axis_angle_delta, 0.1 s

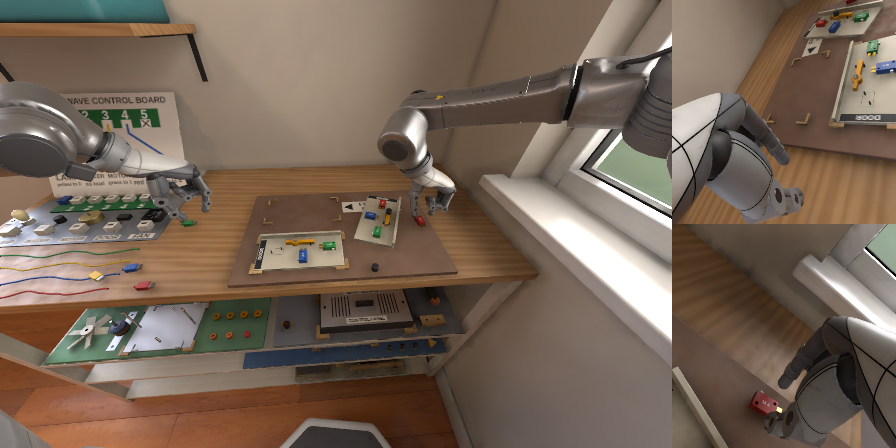R 615 -190 53, 0 0 -100, 21 -98 0, 16, tips 15 28 135, 17 73 135, 7 47 80, -11 43 71. L 494 338 119, 0 0 -100, -78 63 0, 15, tips 15 -28 134, 16 -73 135, 7 -47 80, -11 -43 71. Camera 138 7 417, 75 5 -66, 7 -100 0

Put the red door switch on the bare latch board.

right position: 0.1 0.0 -0.9; rotation: -0.11 0.11 0.99 0.5; gripper: 1.5; thumb: 0.0 0.0 0.0; index: 0.0 -0.1 0.0; middle: 0.0 0.0 0.0; ring: 0.0 0.0 0.0
left position: 0.0 0.0 0.0; gripper: 1.5; thumb: 0.0 -0.1 0.0; index: 0.0 0.0 0.0; middle: 0.0 0.0 0.0; ring: 0.0 0.0 0.0
